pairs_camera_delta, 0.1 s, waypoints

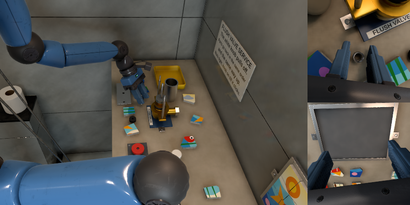R -3 265 482, -6 72 69, -29 -68 68, 94. L -45 -18 1017, 39 80 45, -46 59 -66, 30. Base. Camera 722, 6 -72 -69

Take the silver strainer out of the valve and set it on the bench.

R: position x=+1 y=+0 z=+0 | L: position x=+2 y=-29 z=-28 rotation rx=+0.5 ry=-4.0 rz=-3.2 grip=+22 | base forward=+0 left=+0 turn_left=+0.0
